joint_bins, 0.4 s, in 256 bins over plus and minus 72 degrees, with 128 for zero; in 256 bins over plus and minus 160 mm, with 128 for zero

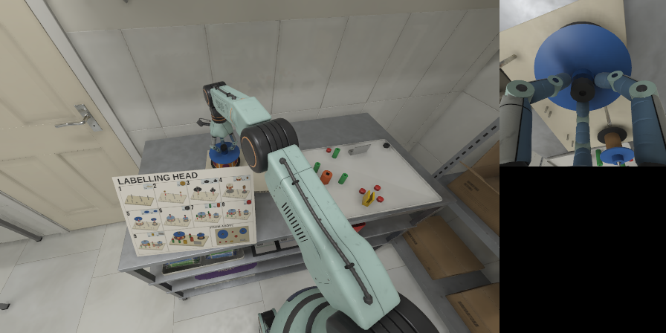R joints -15 64 37 -1 75 71, 674 174 967, 0 0 -100, 56 -83 0, 34, tips 0 -25 146, 22 13 146, -22 13 146. Torso joints 316. Base. Head -12 50. Camera 45 194 1564, 63 -14 -76, -21 -98 0

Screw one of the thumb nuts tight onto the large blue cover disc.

128 128 128 128 127 43 62 128 128 128 128 128 128 128 128 128 128 128 128 128 128 128
